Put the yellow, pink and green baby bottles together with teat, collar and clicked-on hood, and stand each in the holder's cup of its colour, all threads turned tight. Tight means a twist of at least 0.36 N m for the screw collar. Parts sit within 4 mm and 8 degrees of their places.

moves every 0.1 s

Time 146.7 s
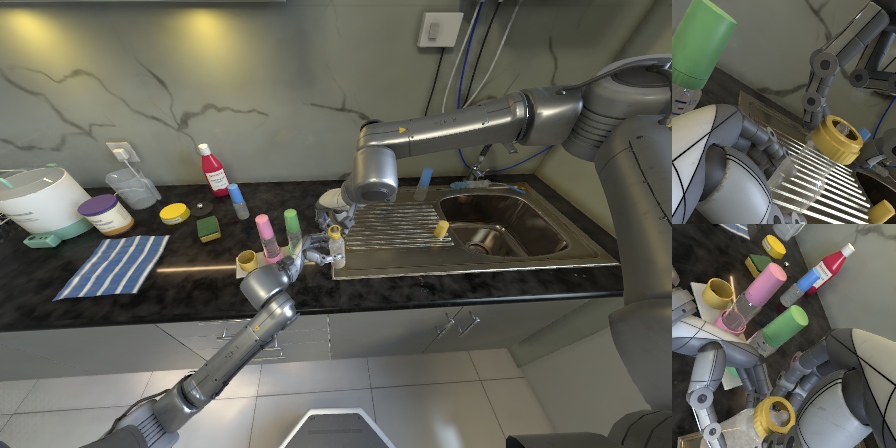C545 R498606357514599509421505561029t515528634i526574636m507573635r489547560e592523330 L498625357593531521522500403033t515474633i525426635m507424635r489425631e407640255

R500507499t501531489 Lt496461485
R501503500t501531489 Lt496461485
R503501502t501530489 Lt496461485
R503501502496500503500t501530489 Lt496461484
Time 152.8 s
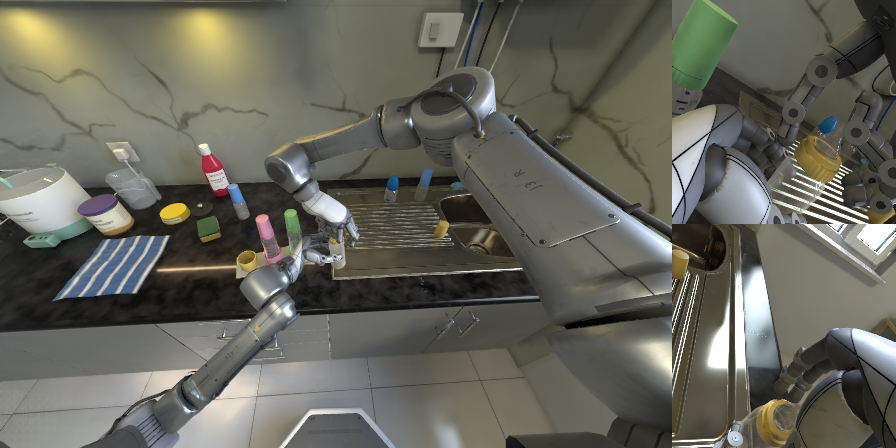C545 R499612357505600499593495464053t513516634i526585636m507585635r489544571e541527337 L498625357593531521522500403033t514475633i525426635m507424635r488426631e408640254

R502498499497443500500 Lt493460484
R502498499498444500500 Lt493460484
R501498499498444501500 Lt493460484
R501498500498444501500 Lt493460484
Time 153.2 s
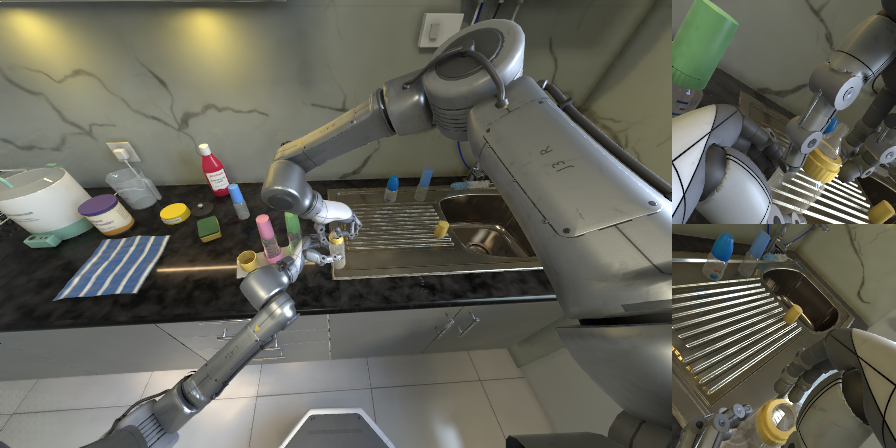C545 R499612357505600498589496545053t513516634i526585636m507585635r489544571e543515334 L498625357593531521522500403033t514475633i525426635m507424635r488426631e408640255

R501499500498444500500 Lt493460484
R501499499497444500500 Lt493460484
R501499499497444501500e539483494 Lt493460484
R501498499497445502500 Lt493460484
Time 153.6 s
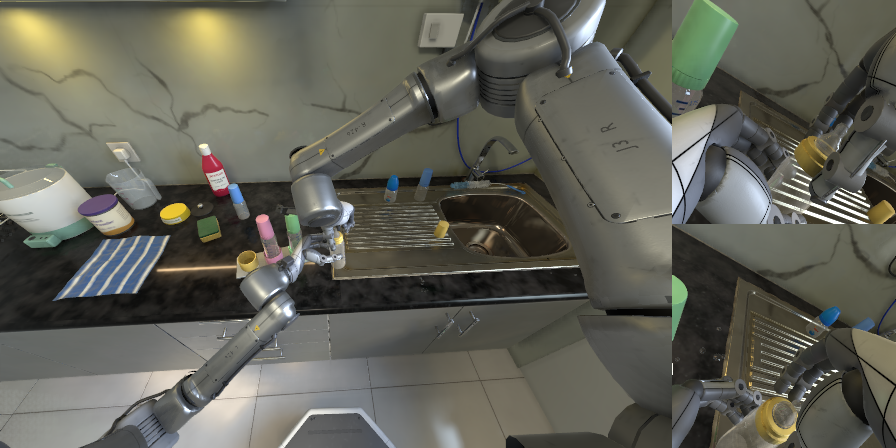C545 R499612357506600498537499593053t513516634i526585636m507585635r489544571e556507332 L498625357593531521522500403033t514475633i525426635m507424635r488426631e408640255

R501498499497445502500 Lt493460484
R501499499497446502500e548497493 Lt493460484
R501499499498453502500 Lt493460484
R501499500498464501500 Lt493460484
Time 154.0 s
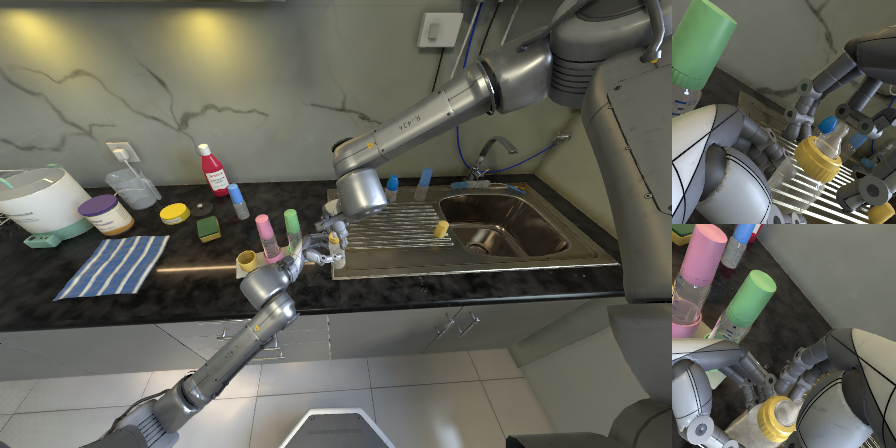C545 R498612357506600499453504588053t513516634i526585636m507585635r489544571e573504329 L498625357593531521522500403033t514475633i525426635m507424635r488426631e407640255

R500499500499480501500 Lt493460484
Lt493460484
Lt493460484
Lt493460484
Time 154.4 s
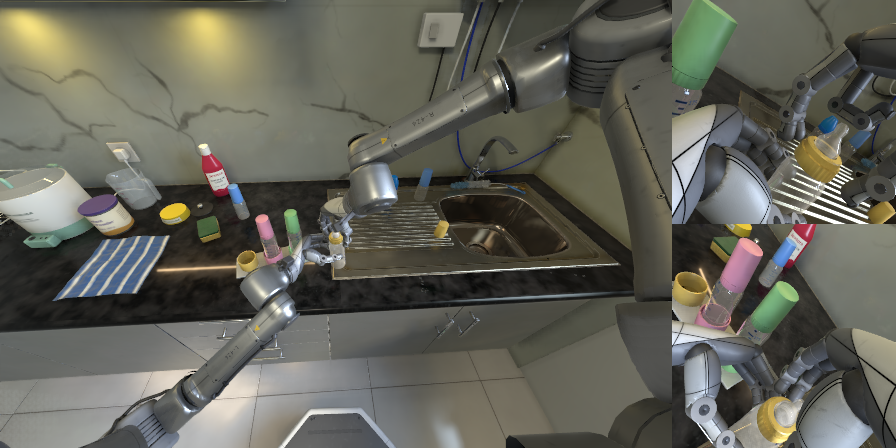C545 R498612357506600499438504578053t513516634i526585636m507585635r489544571e576504328 L498625357593531521522500403033t514475633i525426635m507424635r488426631e407640255

Rt500502500i500498500m500499500 Lt493460484
R500499500499501500500t501505500i500495500m500495500 Lt493460484
R500499500499503499500i500494500 Lt493460484
R500499500499503499500t501505500i500494500m500495500 Lt493460484
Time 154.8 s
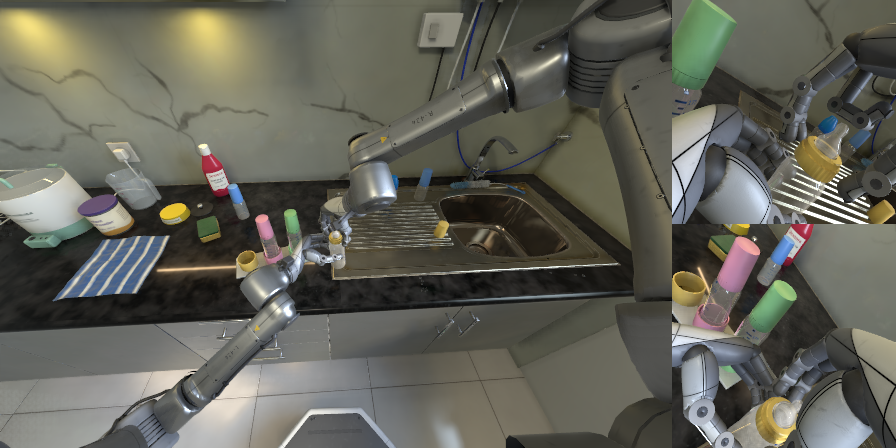C545 R498612357506600498440505580046t513519634i526581636m507582635r489544571e576504328 L498625357593531521522500403033t514475633i525426635m507424635r488426631e407640255

R499499499500503500500t501504500i500494500m500495500 Lt493460484
R500499499500503500500t501504500i500494500m500495500 Lt493460484
R500499498500503500500t501504500i500494500m500495500 Lt493460484
R500499499500503500500t501504500i500494500m500495500 Lt493460484
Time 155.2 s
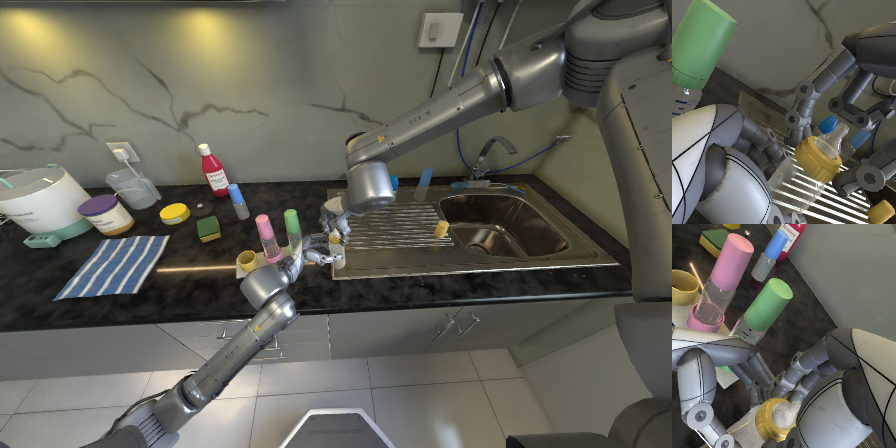C545 R498612358506600497443506582036t514523634i526575636m507576635r489544571e575504328 L498625357593531521522500403033t514475633i525426635m507424635r488426631e407640255

R500499498500504500500t500499500i500499500m500495500 Lt493460484
R500499499501508500500m500495500 Lt493460484
R501500499501515500500t501508498i499494498m500497499 Lt493460484
R501500498502531499500t503526493i498485496m500491496r500500497e475502505 Lt493460484
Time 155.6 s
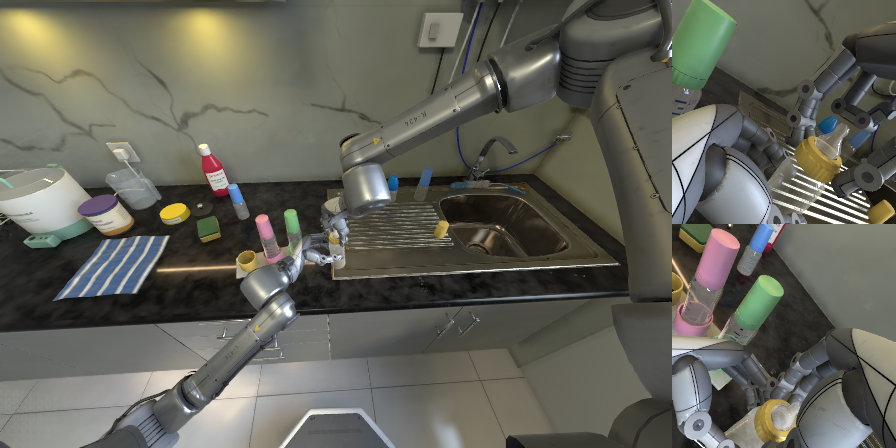C545 R498612358506600497454505589034t514523634i526573636m507572635r489544571e573504329 L498625357593531521522500403033t514475633i525426635m507425635r488426631e407640255

R501500498503546498500t505540486i497479494m499484493 Lt493460484
R499499498504553498500t505543483i497476492m499481492r500500497 Lt493460484
R499499498504555498500t505542483r500500497e450508506 Lt493460484r501506498
R500500498503555498500t505542483i496475491m500482492r500500497 Lt493461484
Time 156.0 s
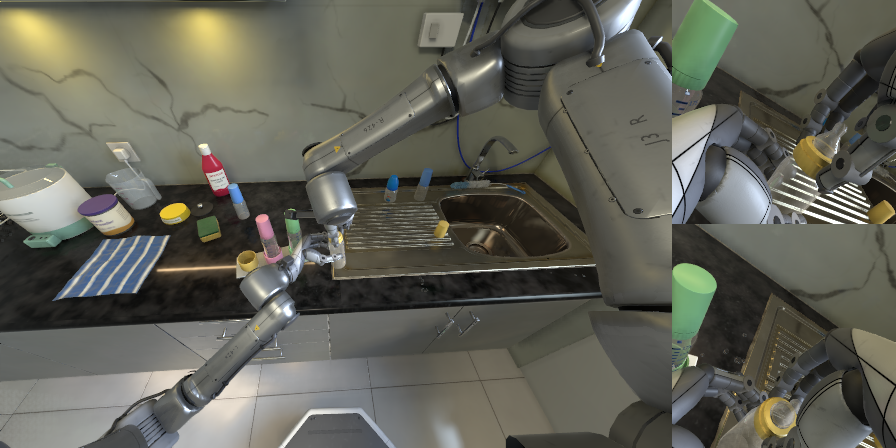C545 R498612357505600497524501597029t515526634i528572636m506570634r489544568e557505331 L498625357593531521522500403033t514475633i525426635m507424635r489426631e408640255

R501500499503555498500t505542482r500500497 Lt493461484
R501500499503555498500t505542482r500500497 Lt493461484
R501500499503555498500t505543482i495476491r500501497 Lt493461484
R500500498503555498500t505542482r500501497 Lt493461484i498522492
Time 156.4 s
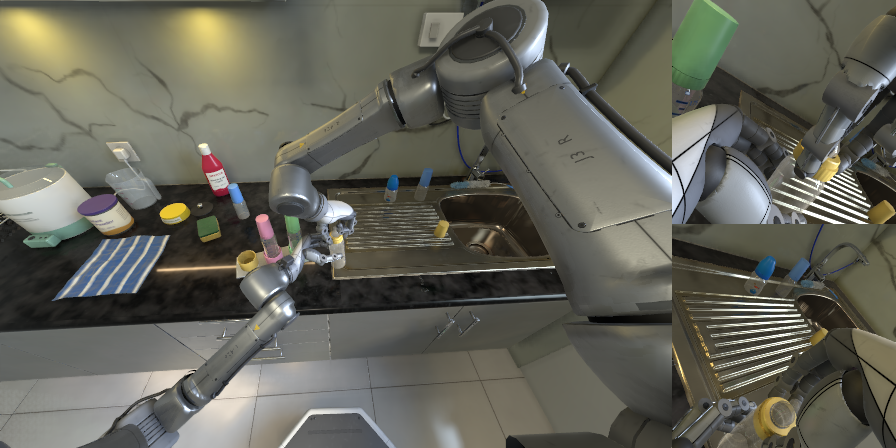C545 R499612357505600498586497551029t515526634i528571636m507570634r489544564e543513333 L498625357593531521522499403033t515474633i525425635m507424635r489426631e408640255

R500500498503555498500t505542482r500501497e482526505 Lt492461485
R501500499503555498500t505542482r500501498 Lt493461484
R501500499503554499500t505542482 Lt493461484
R501500499503554499500t505542482r500502499 Lt493461484
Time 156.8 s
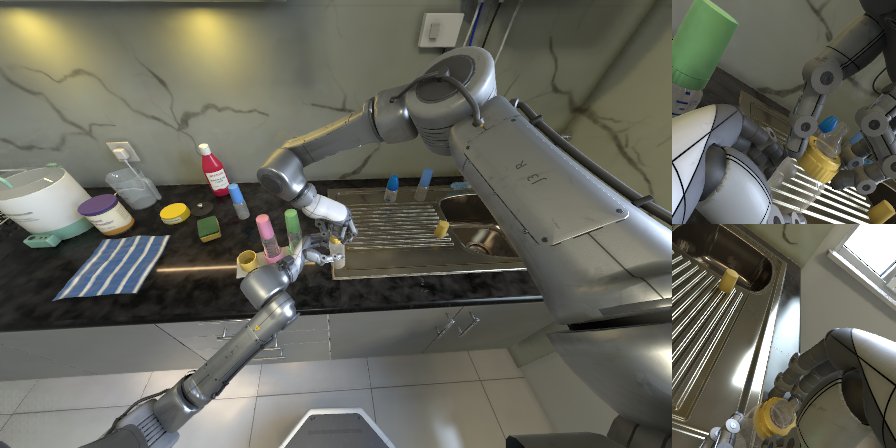C545 R498612357506600498597494475029t515526634i528572636m507570634r489545561e538524336 L498625357593531521522499403033t515474633i525425635m507424635r489426631e408640255

R501500500503555499500t505542482 Lt493461484
R501500500503555499500t505542483 Lt493461484r500506499
R502500500503555499500t505542483 Lt493461484
R502500500503555500500t505542482e532514505 Lt493461484
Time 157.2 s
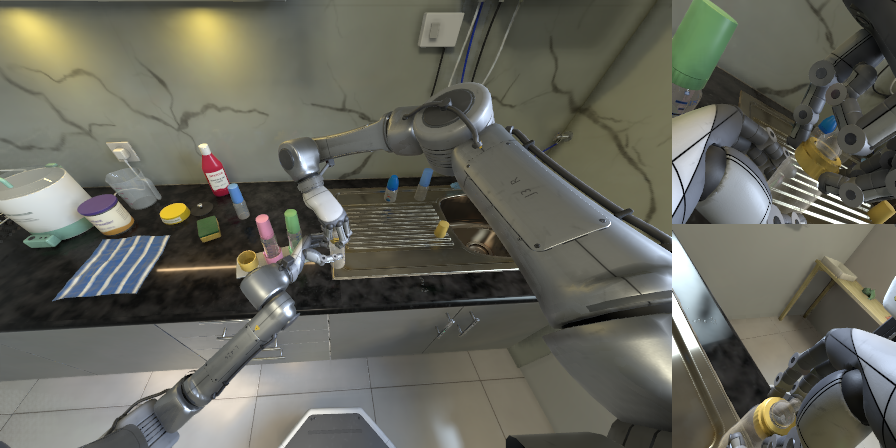C545 R498612356507600498550494413029t515526634i528572636m507570634r489547560e545533338 L498625357593531521522499403033t515474633i525426635m507424635r489426631e408640255

R502500500503554500500t505542482 Lt493461485
R502499499503548500500t505542482 Lt493461485
R501499499502541500500t505542482 Lt493461485r500507498
R501499499502532500500t506542483i494475491 Lt493461485
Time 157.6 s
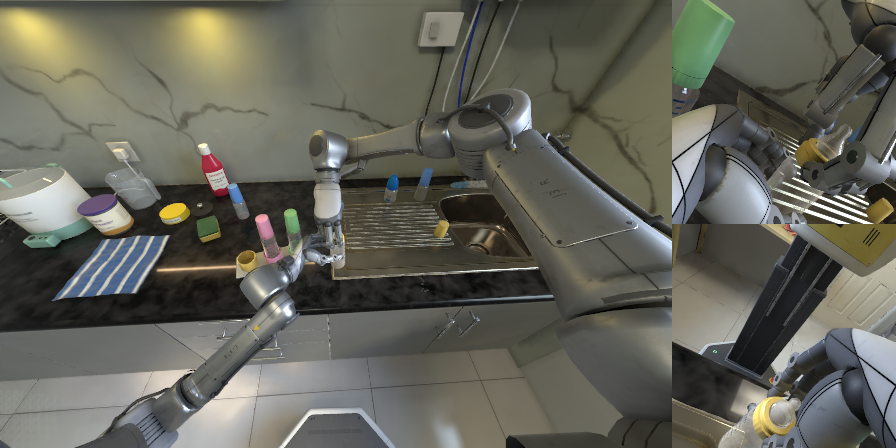C545 R498612356507600498491498400029t515526634i529571636m508570634r489547560e560535339 L498625357593531520521500402033t515474633i526426635m507424635r489425632e407640255

R501500500501525500500t506543482 Lt493462485m500512496
R501500500501516501500t506543482 Lt492462485
Rt506543482i493477491 Lt492462485
Rt506543482 Lt492463485
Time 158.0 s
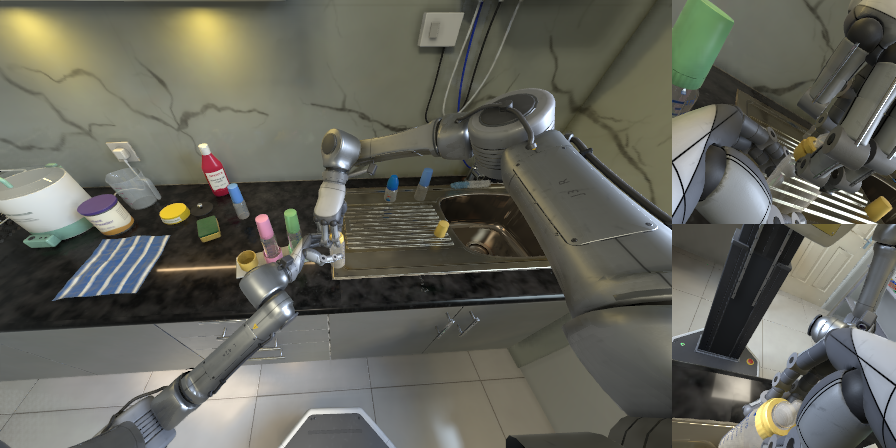C545 R498612357506600497464500407028t515526634i530570636m508571635r489547560e566534338 L498625357593531519520500402033t515474633i526425635m508424636r489423632e406639256

Rt506543482 Lt492463486
Rt504533489i495482494m498486494 Lt493463486
R501499499500504500500t501512498i498494499m499495499 Lt493463486
R501499499500505500500t500499500i500501500m501500500 Lt493463486
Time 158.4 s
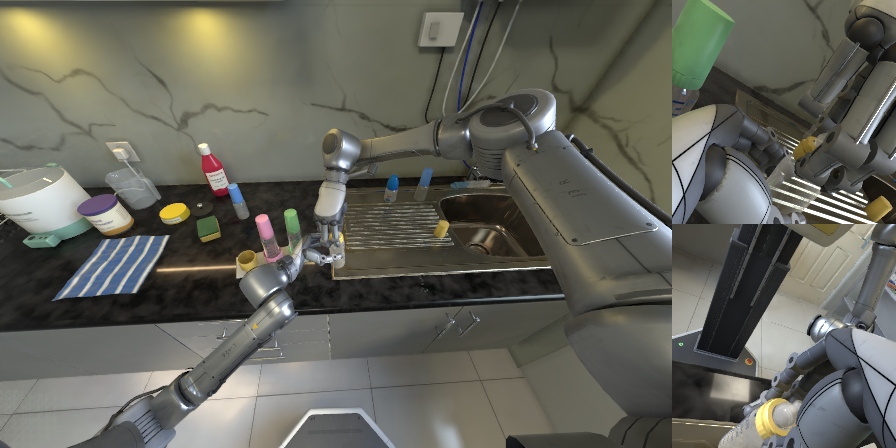C545 R498612357506600497464500407029t514525634i530570636m507572635r489547560e566534338 L498625357593531519520500402033t515474632i526425635m508424636r489424632e406639256

R501500499501506500500m501500500 Lt493463486
R501500499501506500500i500502500m500500499 Lt493463486
Rt500500499i500502500 Lt493463486
R500499499500503500500t500498499i500504499m500501499 Lt493462486
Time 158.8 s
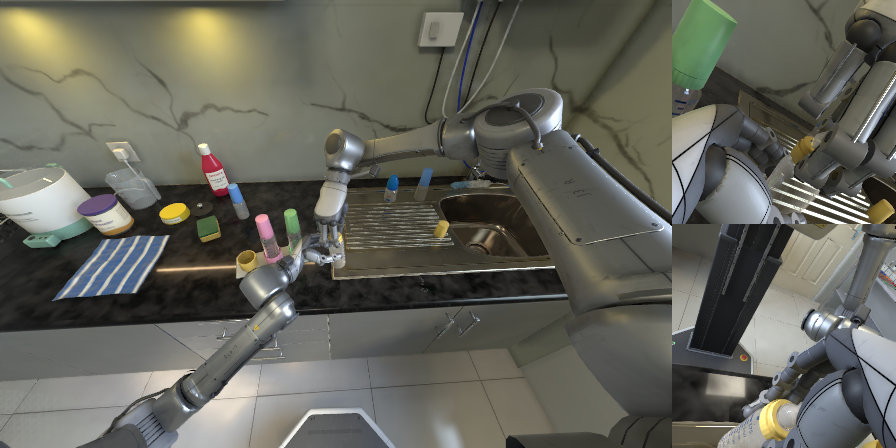C545 R498612357506600497458500409034t514523634i530572636m508575635r489547560e568534338 L498625357593531521522500402033t515474633i525426635m508424635r489425632e407640255

R500499499500504500500t499495500i500509500m500505500r500499503 Lt493462486
R501498499t499494500i498511500m499509500r500497507 Lt493462486
R508491498500500500500t499493500i497511500m498513500r500497507 Lt493461486i498521493
R516483497500496499500t499494500i497509500m499510500r500498507 Lt493461485m499511496
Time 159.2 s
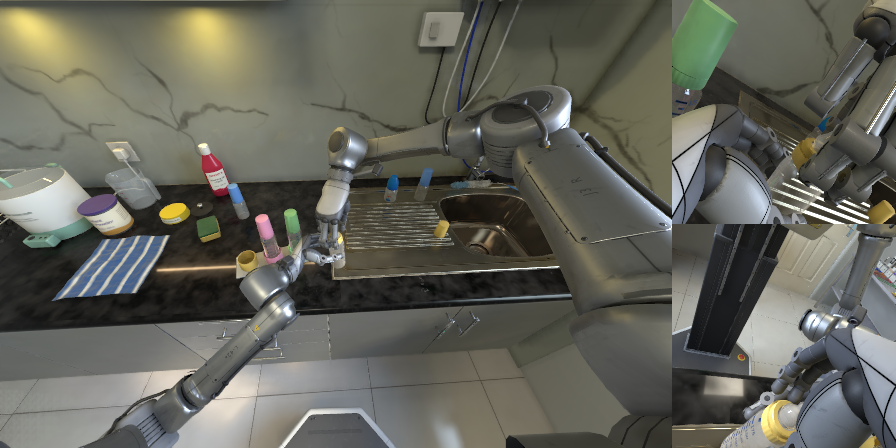C545 R500610357506600497456500410052t513517634i527584635m507587635r489544567e570533338 L498625357593531521522500403033t514475633i526427634m508425635r489425631e408640254

R531480498500486498500i498505500m500504500e506483497 Lt493461485
R543482499499474496500r500500503 Lt493461485i497520494
R551486504499463493500 L500501499501500501500t493461485
R554491508499455491500m500499500r500500501 L500504499t493461485
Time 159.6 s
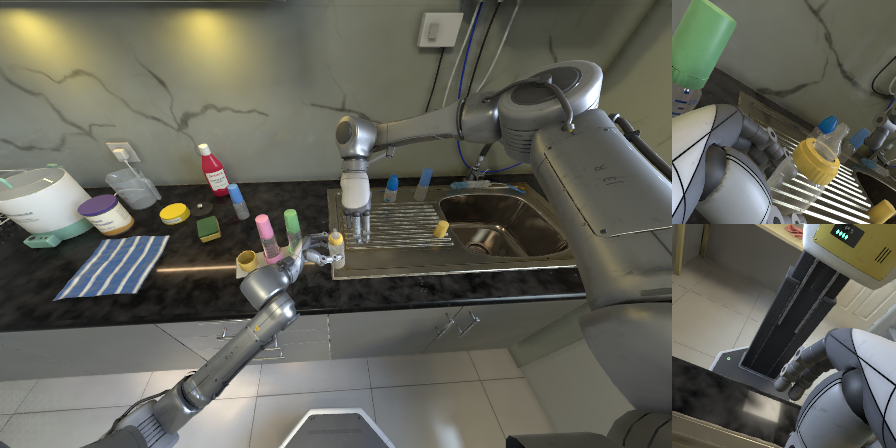C545 R518604358513599501496502400058t513514634i526588635m507588635r489544571e572526336 L498626357593531521522501403033t514475633i526427635m507425635r489425631e407640254

R553495512500452490500 L500506499501500501500t493461485
R553498514502451489500 L500507499501500502500t493461485i498520493
R554501516504451490500e502476493 L501507499t493461485
R554503518506451491500 L501506499501500502500t493461485
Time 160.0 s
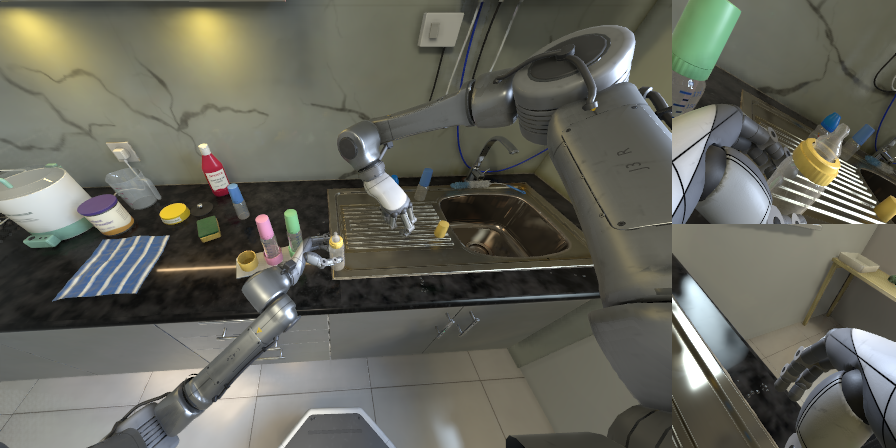C545 R541604365519597517562502421058t513513634i526588635m507588635r489544571e573518334 L498629357592533522522502403033t514475633i527427635m508425635r489425631e408641253

R554505519507451492500 L501505498t493460485
R555508520508451493500 L500504498t493460485
R555511520508451495500 L500503499t493460485
R554513520509451496500 L501501500501500501500t494460485
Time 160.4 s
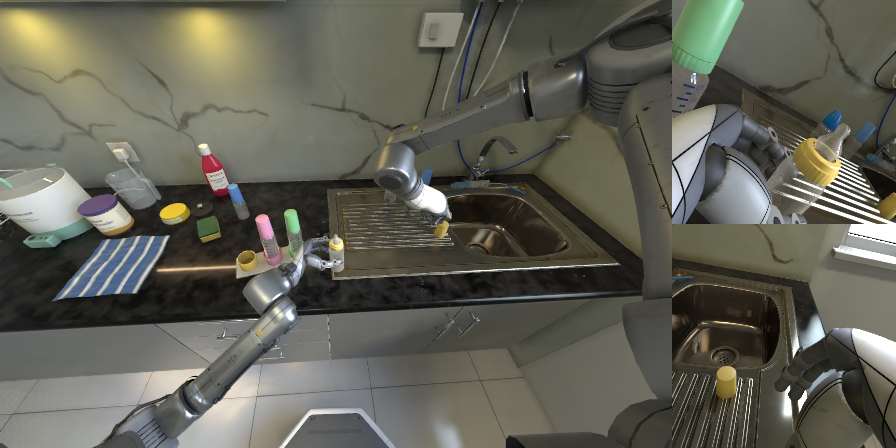C545 R560607374509593536596502472058t513513634i526588635m507588635r489544571e586509327 L498630357592534522522503403033t514475633i527427635m508425635r489425631e408641252

R554516520510451498500e556493470 Lt494460485
R554518520509451500500e571507461 Lt494460485
R553520519509451502500e579520452 Lt494460485
R552523518509453504500e577531446 Lt494460485
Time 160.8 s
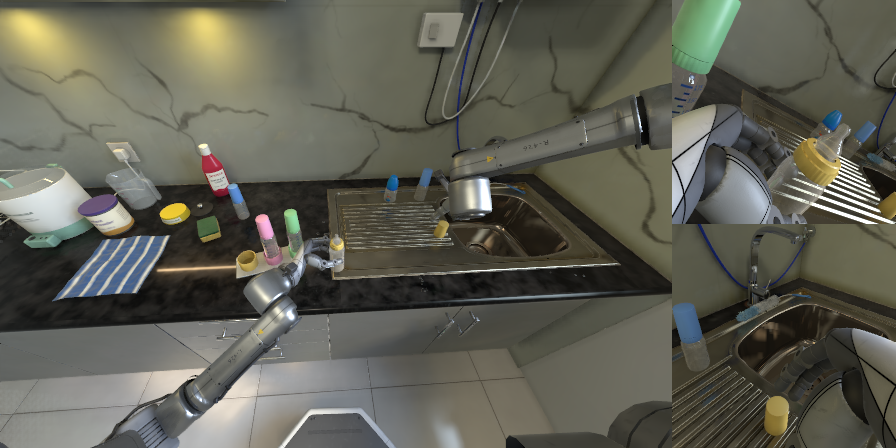C545 R581615383479588544591501541058t513513634i526588635m507588635r489544571e614511311 L498630357591534522522504403033t514475633i527427635m508425635r489426631e408641253

R548527514507461503500e561537453 Lt494460485
R543528511505471502500e541538467 L499500499t494460485
R529525508504482502500e521531485 Lt494460485
R515520505502492501500e509523496 Lt494460485
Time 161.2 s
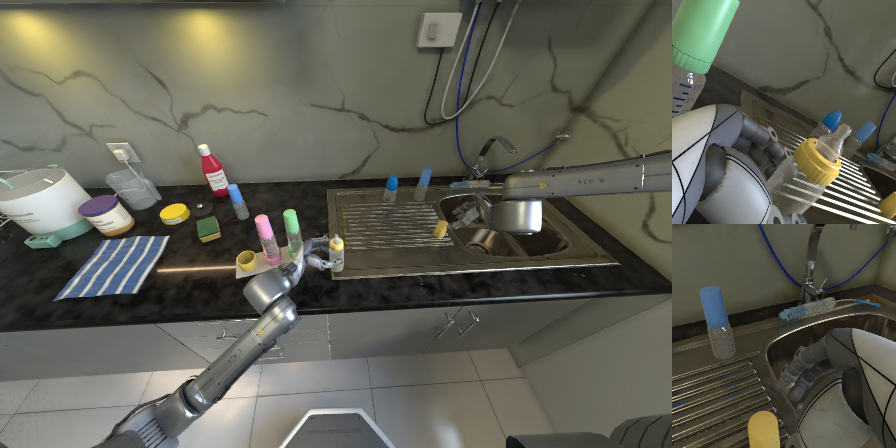C544 R597627389457583535564501577058t513513634i526588635m507588635r489544571e631524297 L498631357591535522522504403033t514475633i527427635m508425635r489426631e407641253

R504511502e504515500 Lt494460485
R501504500501500500500e502508500 Lt494460485
Lt494460485
Lt494460485
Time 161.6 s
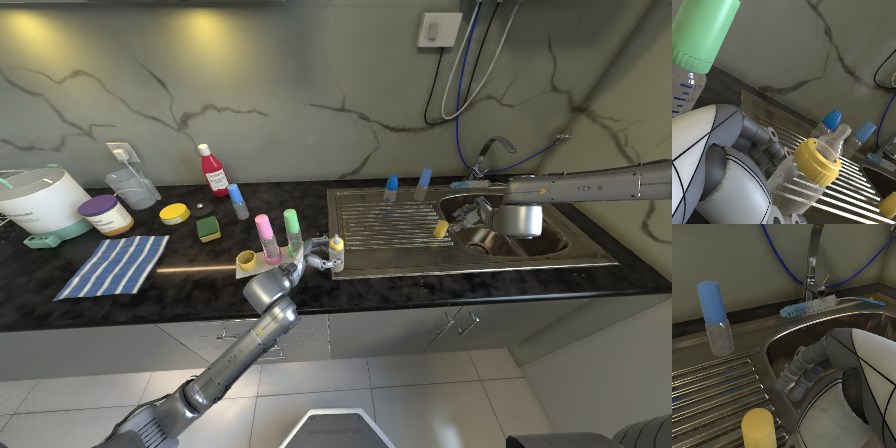C544 R598629389457583535563500577058t513513634i526588635m507588635r489544571e633528297 L498630357591534522522504403033t514475633i527427635m508425635r489425631e407641253

Lt494460485
Lt494460485
R498499500 Lt494460485
R497498500 Lt494460485
Lt494460485
